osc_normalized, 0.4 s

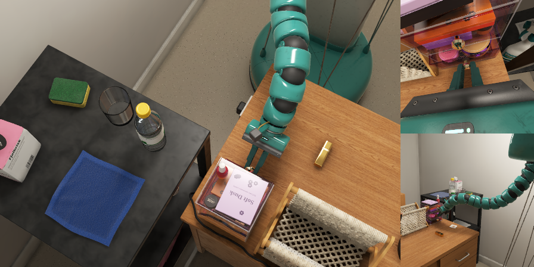R 784 68 88, 68 0 -73, 0 -100 0, 16. Camera 1155 178 1367, -28 -21 -94, -50 86 -4

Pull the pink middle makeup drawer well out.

[-0.303, -0.005, 0.008, 0.009, 0.005, -0.002, 0.99]
